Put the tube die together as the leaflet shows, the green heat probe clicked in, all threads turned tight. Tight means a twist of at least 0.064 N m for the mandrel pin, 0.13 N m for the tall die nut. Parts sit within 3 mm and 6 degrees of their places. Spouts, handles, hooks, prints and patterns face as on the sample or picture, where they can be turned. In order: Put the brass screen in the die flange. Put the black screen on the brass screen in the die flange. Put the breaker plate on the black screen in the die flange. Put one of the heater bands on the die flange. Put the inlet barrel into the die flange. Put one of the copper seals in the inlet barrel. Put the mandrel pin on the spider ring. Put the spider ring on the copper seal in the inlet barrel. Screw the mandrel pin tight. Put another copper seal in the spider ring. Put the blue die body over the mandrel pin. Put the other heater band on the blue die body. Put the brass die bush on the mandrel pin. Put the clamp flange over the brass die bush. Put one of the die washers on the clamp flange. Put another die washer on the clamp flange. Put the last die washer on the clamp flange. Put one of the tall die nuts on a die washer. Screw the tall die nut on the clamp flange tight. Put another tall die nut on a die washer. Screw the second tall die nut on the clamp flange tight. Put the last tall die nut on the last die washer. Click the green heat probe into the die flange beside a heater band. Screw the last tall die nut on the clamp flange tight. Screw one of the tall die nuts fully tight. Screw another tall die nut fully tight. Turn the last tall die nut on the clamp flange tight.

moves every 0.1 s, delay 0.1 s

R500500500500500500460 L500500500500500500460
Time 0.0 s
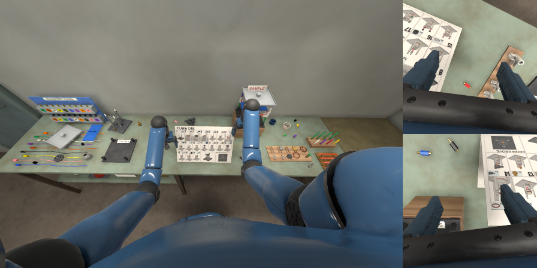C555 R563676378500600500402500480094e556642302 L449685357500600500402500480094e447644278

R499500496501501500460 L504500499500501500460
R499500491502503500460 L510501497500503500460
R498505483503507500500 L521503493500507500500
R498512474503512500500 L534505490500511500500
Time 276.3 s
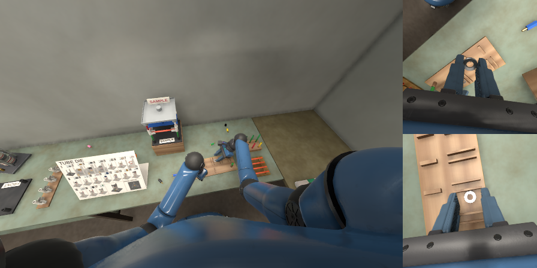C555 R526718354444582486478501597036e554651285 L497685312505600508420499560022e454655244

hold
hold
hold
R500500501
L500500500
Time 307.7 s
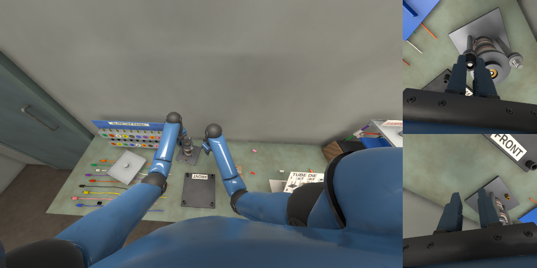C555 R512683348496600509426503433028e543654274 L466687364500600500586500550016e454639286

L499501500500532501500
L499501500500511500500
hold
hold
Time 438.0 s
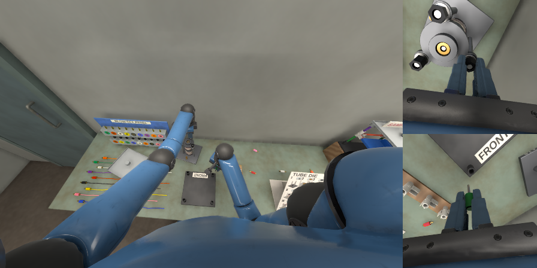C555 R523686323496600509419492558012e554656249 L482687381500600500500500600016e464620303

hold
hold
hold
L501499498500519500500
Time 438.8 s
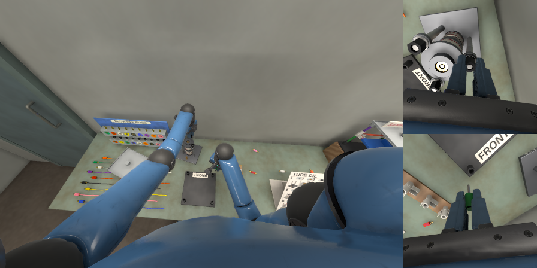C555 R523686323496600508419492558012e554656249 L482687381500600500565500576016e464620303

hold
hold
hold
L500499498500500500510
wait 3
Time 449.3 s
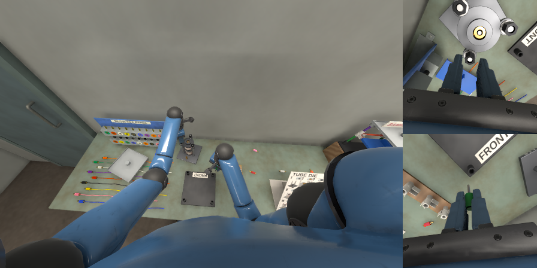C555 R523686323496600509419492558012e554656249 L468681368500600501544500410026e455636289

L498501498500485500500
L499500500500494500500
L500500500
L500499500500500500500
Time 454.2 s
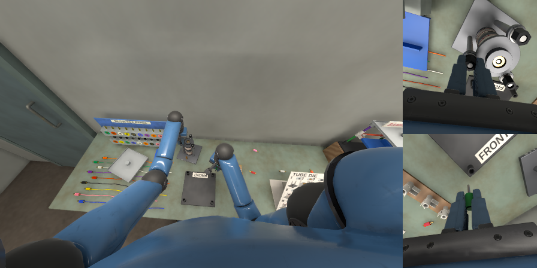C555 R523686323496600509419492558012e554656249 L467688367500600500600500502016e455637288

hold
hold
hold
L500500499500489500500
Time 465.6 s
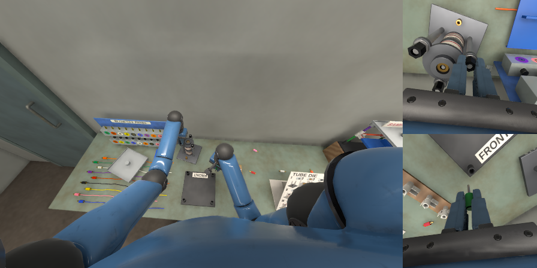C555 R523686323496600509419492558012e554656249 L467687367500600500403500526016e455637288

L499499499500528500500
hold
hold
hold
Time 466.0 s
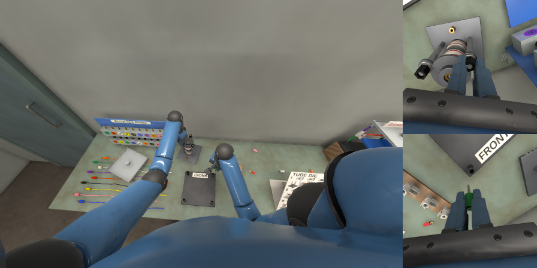C555 R523686323496600509419492558012e554656249 L467687367500600500422500562016e455637288

L499499499500520500500
L499499499500540500500
L499499499500546500500
L499499499500543501500
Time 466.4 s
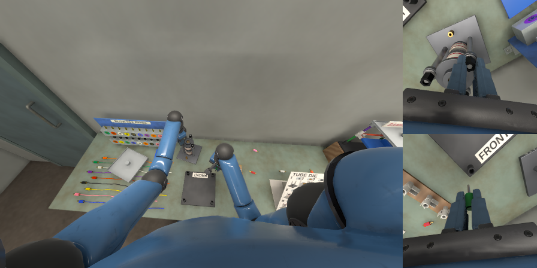C555 R523686323496600509419492558012e554656249 L467687367500600500443500582016e455637288

L499499499500528501500
L500499498500511500500
hold
L500499498500502500500
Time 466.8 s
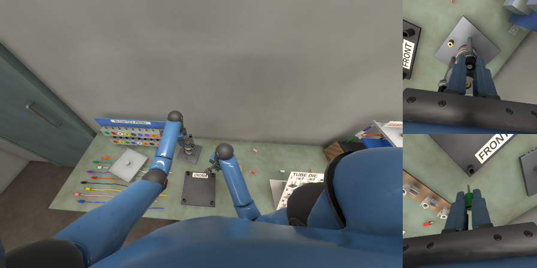C555 R523686323496600509419492558012e554656249 L467687367500600500479500598017e455637288

hold
L500499498500505500500
L500499498500520500500
L500499498500538500500
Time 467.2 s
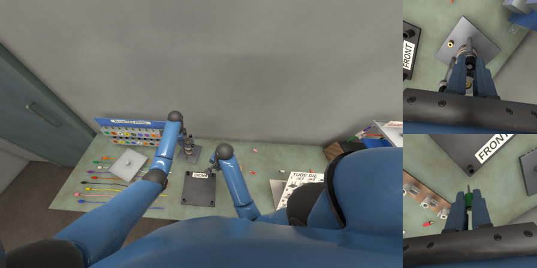C555 R523686323496600509419492558012e554656249 L467687367500600500482500598017e455637288

L500499498500546500500
L500499498500545500500
L500499498499529500500
L500499497499512500500
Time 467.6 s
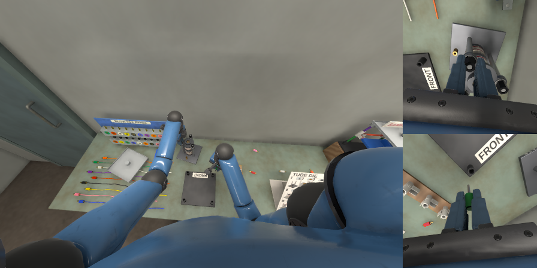C555 R523686323496600509419492558012e554656249 L467687367500600501539499592019e455637288

hold
hold
L500499497500501500510
L500499497500501500508
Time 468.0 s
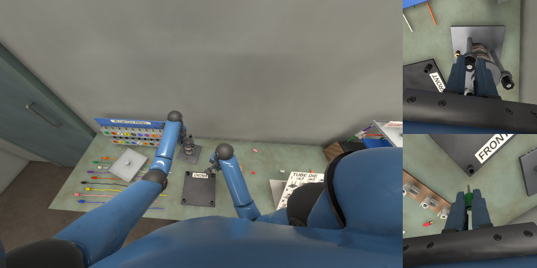C555 R523687323496600508419492558012e554656249 L467687367500600500548500588019e455637288

hold
hold
L501498499
L501493500
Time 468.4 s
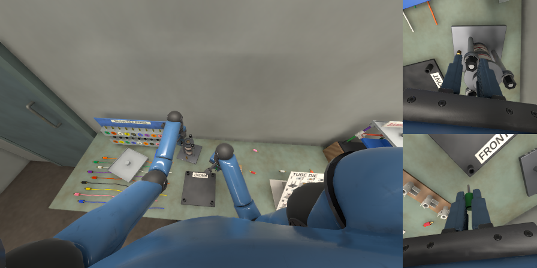C555 R523686324496600509419492558012e554656250 L467687367500600501549500587027e455637288

L501487500499498500500
L501485499500488500500
L503487498500477500500
L505491497500465500500
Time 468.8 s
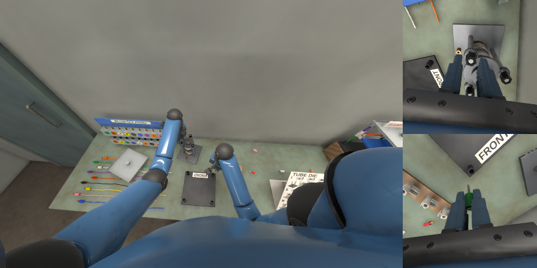C555 R523686323496600509419492558012e554656249 L467683367500600500542500591027e455637288

L506494498500456500500
L507496497500453500500
L507497497500453500500
L507497497500452500500
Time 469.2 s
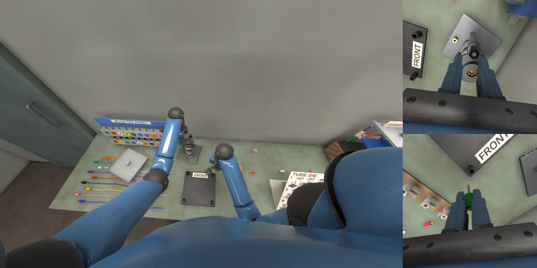C555 R523686324496600509419492558012e554656250 L470680366500600501482499598027e456637288

L507497497500452499500
L507497497500452499500
L507497496500452500500
L507498497500452500500
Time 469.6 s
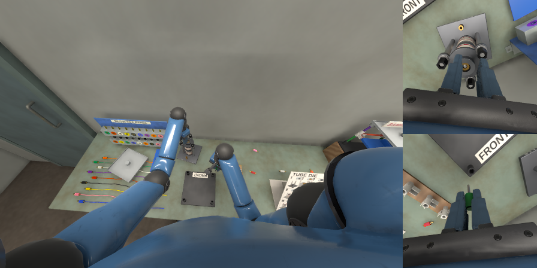C555 R523686324496600509419492558012e554656249 L473678365500600501421500561027e457637288

L507499497500452499500
L507499497500452499500
L508499497500452500500
L508500498500453500500
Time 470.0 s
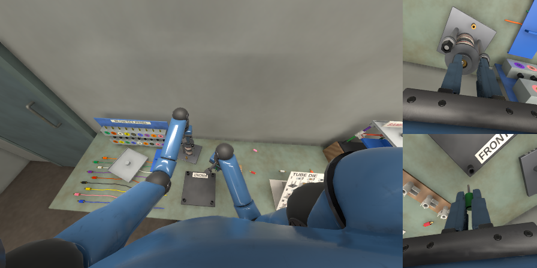C555 R523686323496600509419492558012e554656249 L476678363500600501400500492027e459637287

L508501498500453499500
L508501498500452499500
L508502497500452500500
L508502497500452500500
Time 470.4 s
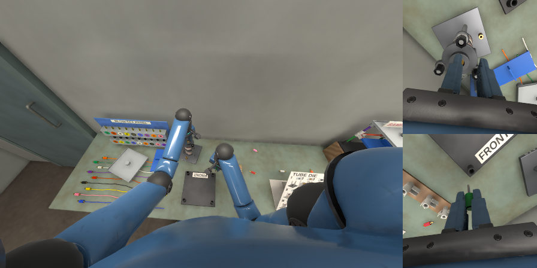C555 R523686324496600509419492558012e554656249 L479678362500600501430501428027e460637286

L508503498500452499500
L508503498500452499500
L508504498500453500500
L507503498500457500500
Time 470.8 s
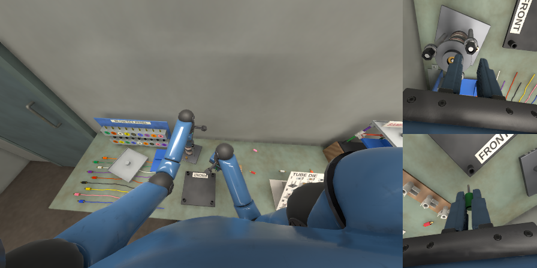C555 R523686324496600509419492558012e554656249 L483680361500600501496501400027e461638286

L505502498500463500500
L504502499500474500500
L503502499500484500500
L501500500500492500500
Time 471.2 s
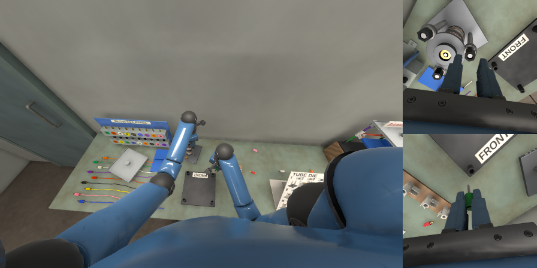C555 R523686324496600509419492558012e554656249 L485681361500600500549500413027e463638285

hold
hold
hold
L500503500500504499500
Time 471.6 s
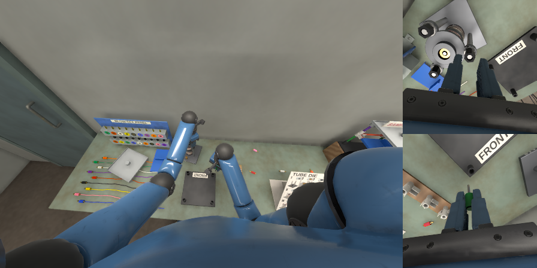C555 R523686323496600509419492558012e554656249 L486681361500600500555500416027e463638286

L500506500500508500500
L500509500500511500500
L501511500500514500500
L500511500500512500500
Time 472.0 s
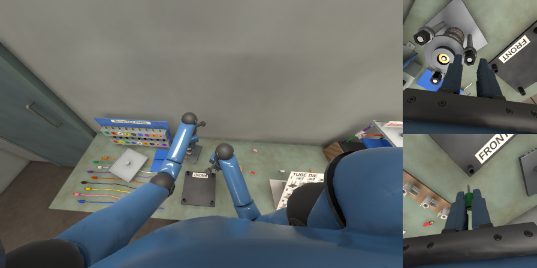C555 R523686324496600509419492558012e554656249 L486684361500600500543500410027e463638285

L500508500500509500500
L500504500500505500500
hold
hold
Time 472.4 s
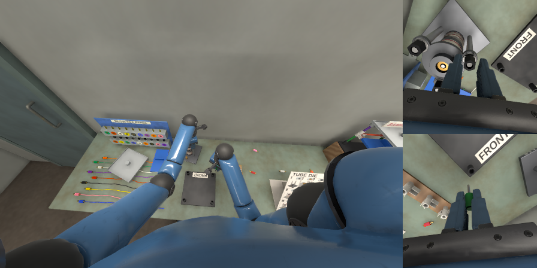C555 R523686323496600509419492558012e554656249 L486687361500600500532500405027e463638285

L500499500500500500480
hold
hold
hold
hold
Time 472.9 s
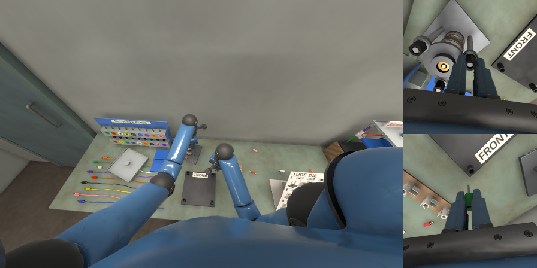C555 R523686323496600509419492558012e554656249 L486687361500600500532500405017e463638285

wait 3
L501500499500524500500
L501500499500548500500
L501500499500556500500
L501500498500557500500
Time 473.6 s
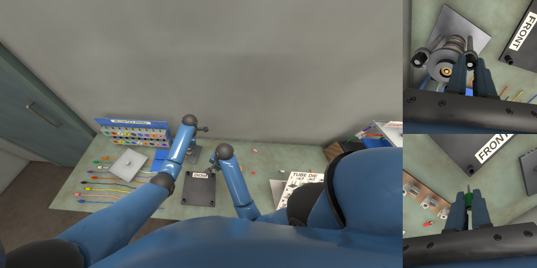C555 R523686323496600509419492558012e554656249 L486687361500600500498500400016e463638285

L500500498500557500500
L500500498500557500500
L500500497499557500500
L500499497499557500500
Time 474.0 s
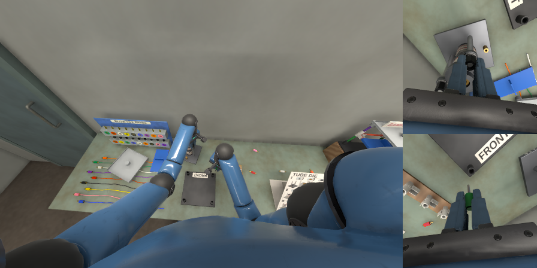C555 R523687323496600508419492558012e554656249 L486687361500600500423500436016e462638285

L500499497500557500500
L499499497500558500500
L499499497500558501500
L499499497500557501500
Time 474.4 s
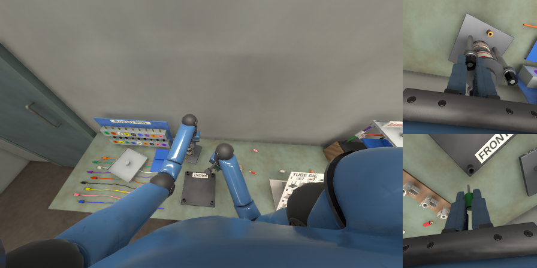C555 R523687323496600508419492558012e554656249 L486687361501600500401501517016e462638285

L498499497499557501500
L498499497499557501500
L498499497500557501500
L497499497500557501500
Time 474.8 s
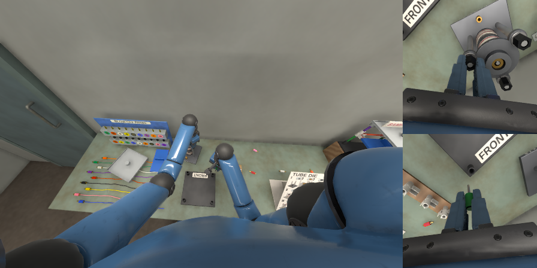C555 R523686323496600509419492558012e554656249 L486687361501600500449500586016e462638285

L497499498500557501500
L497499498500557501500
L497499499500557501500
L497499499500557501500
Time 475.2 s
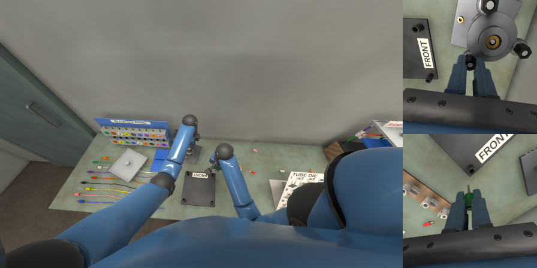C555 R523686323496600509419492558012e554656249 L486687361501600500532500595016e462638285

L497499499500557501500
L497499500501557501500
L498499500501557501500
L498499500500553500500
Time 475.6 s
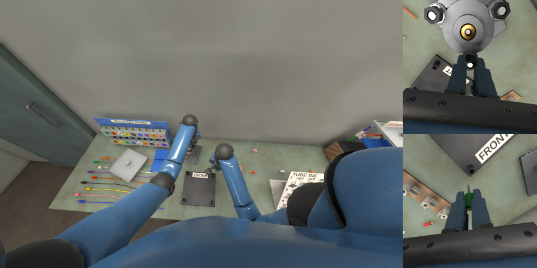C555 R523686323496600509419492558012e554656249 L486687361500600500593500538016e462638285

L498499500500534500500
hold
hold
hold
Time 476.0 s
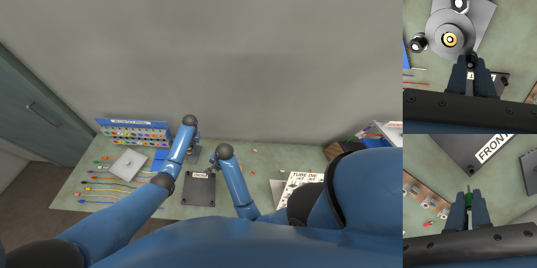C555 R523686323496600509419492558012e554656249 L486687361500600500599500487016e462638285

L499499500500500500510
hold
hold
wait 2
L500499500
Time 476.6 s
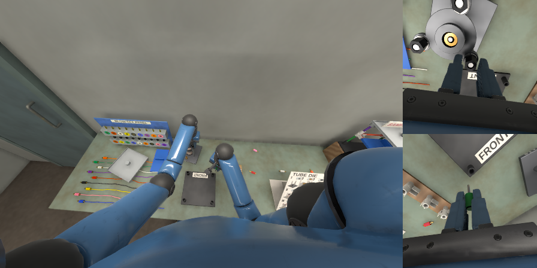C555 R523686324496600509419492558012e554656249 L486687361500600500599500487026e463638285

L500499500500487500500
L500500500500464500500
L500500500500448500500
L500500500500443500500
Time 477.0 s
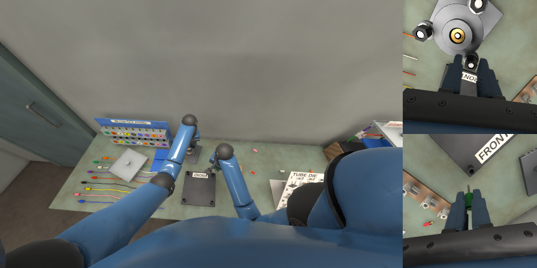C555 R523686324496600509419492558012e554656249 L486687361500600500597500523026e462638285

L500499500500442500500
L500499499500443501500
L500500499500443501500
L500500500500442500500
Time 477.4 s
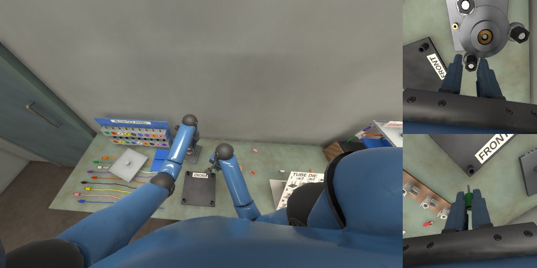C555 R523686324496600509419492558012e554656249 L486687361500600500545500589026e463638285

L500500500500443500500
L500499500500443500500
L500500500500442500500
L500500500500442500500
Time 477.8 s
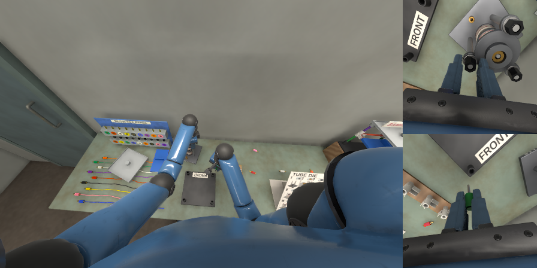C555 R523686323496600509419492558012e554656249 L486687361500600500460500592026e463638285

L500499500500443500500
L500499500500443500500
L500500500500443500500
L500500499500443500500
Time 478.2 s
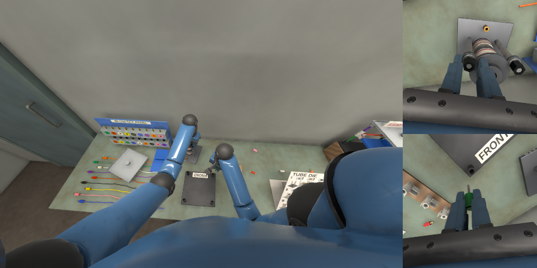C555 R523686324496600509419492558012e554656249 L486687361500600500404500529026e463638285

L500500499500443500500
L500500500500443500500
L500500500500442500500
L500499500500442500500
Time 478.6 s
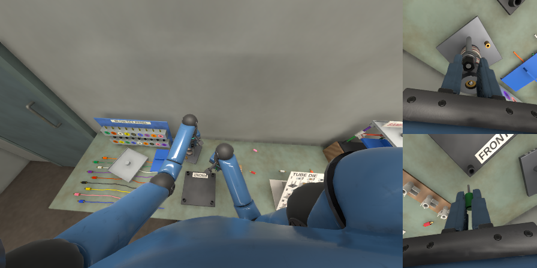C555 R523686324496600509419492558012e554656249 L486687361500600500416500445026e463638285

L500499500500443500500
L500499500501443500500
L500500500501443500500
L500500499500443500500
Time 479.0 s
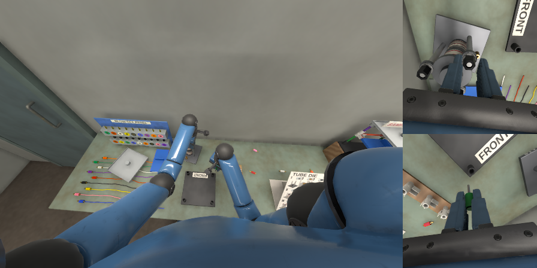C555 R523686323496600509419492558012e554656249 L486687361500600500488500401026e463638285

L500500499500455500480
L500500500500479500500
L500500500500495500500
hold
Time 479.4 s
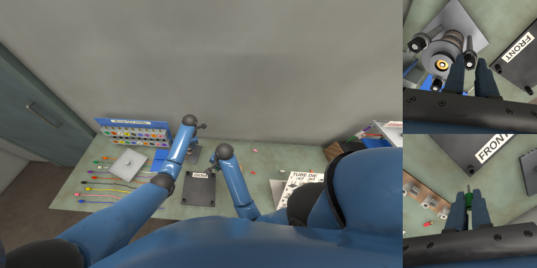C555 R523686323496600509419492558012e554656249 L486687361500600500539500408017e463638285

hold
hold
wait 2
L501499499500524500500
L501499499500548500500
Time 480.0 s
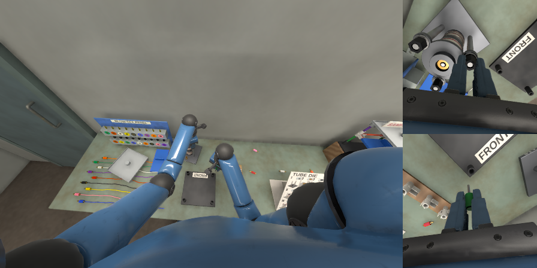C555 R523686323496600509419492558012e554656249 L486687361500600500534500406016e463638285

L501499499500557500500
L501499498500558500500
L501499498500558500500
L501499498500558500500
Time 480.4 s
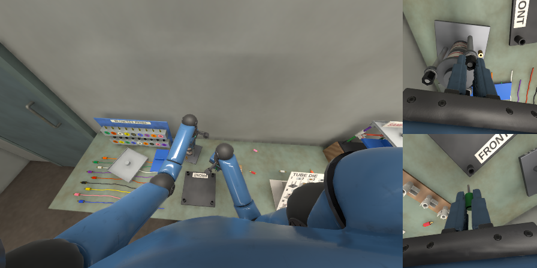C555 R523687323496600508419492558012e554656249 L486687361500600500452500412016e463638285

L500499497500558500500
L500499497499558500500
L500499497499558500500
L500499497499558500500
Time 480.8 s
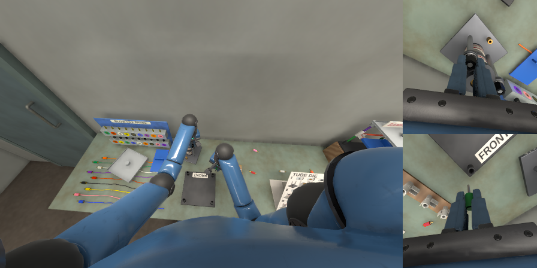C555 R523687323496600508419492558012e554656249 L486687361500600500402500480016e462638285

L499499496500558501500
L499499496500558501500
L498499497499558501500
L498499497499558501500
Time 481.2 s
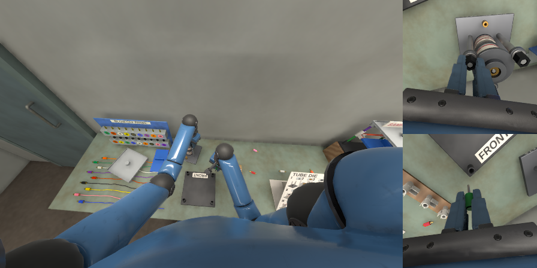C555 R523687323496600508419492558012e554656249 L486687361500600501422500562016e462638284

L498499497499558501500
L497499497500558501500
L497499498500558501500
L497499498500558501500
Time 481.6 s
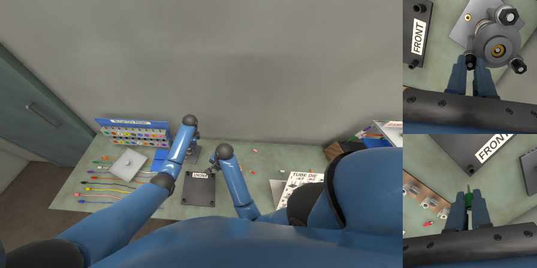C555 R523687323496600509419492558012e554656249 L486687361501600500498500600016e462638285

L497499499500558501500
L497498499500558501500
L497498499500558501500
L497498500500558501500
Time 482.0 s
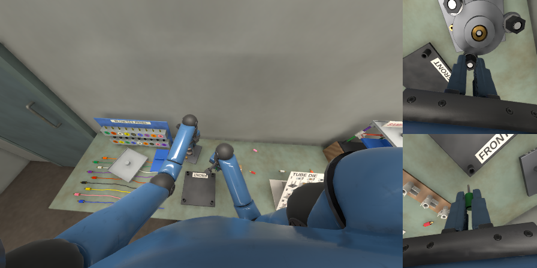C555 R523686323496600509419492558012e554656249 L486687361501600500575500566016e462638285

L498498500501557501500
L498498500501554500500
L498498500500534500500
L499498500500512500500
